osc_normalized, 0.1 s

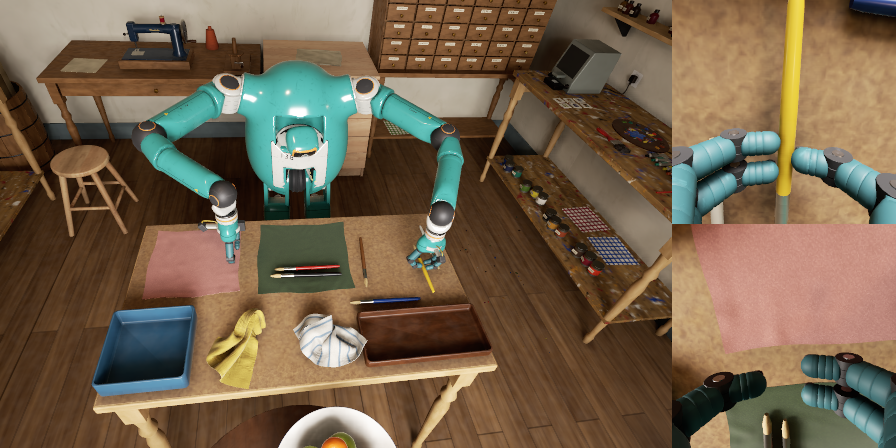R 485 -224 86, 0 0 -100, -100 0 0, 24, tips 0 -21 130, 12 20 131, -12 20 131. L 531 378 26, 1 -1 -100, 4 -100 1, 8, tips 0 14 129, 12 -11 130, -12 -11 130. Base. Camera 1316 -81 1000, -71 14 -69, 13 99 7

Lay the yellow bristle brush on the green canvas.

[0.000, 0.000, 0.000, 0.000, 0.000, 0.000, 0.62, 0.000, 0.000, 0.000, 0.000, 0.000, 0.000, 0.000, 0.000, 0.000, -0.006, -0.037, 0.014, -0.001, 0.006, 0.065, 1.00, 0.000, 0.000, 0.000, 0.000, 0.000, 0.000, 0.000, 0.000, 0.000, 0.000, 0.000, 0.000]
